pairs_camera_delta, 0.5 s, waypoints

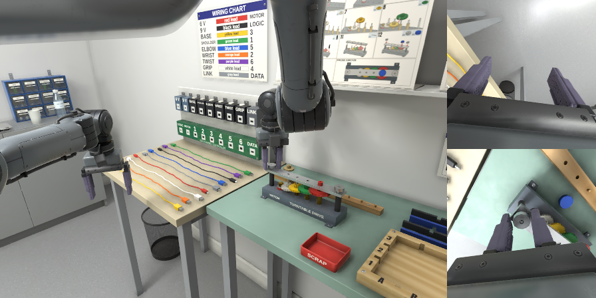R 158 51 915, 6 94 35, 100 -7 3, 33. L -330 125 820, 5 94 35, -98 11 -15, 94. Base. Camera 1261, -5 -94 -35

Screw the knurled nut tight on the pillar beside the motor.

R: position x=+0 y=+1 z=+0 rotation rx=+0.9 ry=+15.9 rz=+5.9 grip=-33 | L: position x=+0 y=+0 z=+0 | base forward=+0 left=+0 turn_left=+0.0
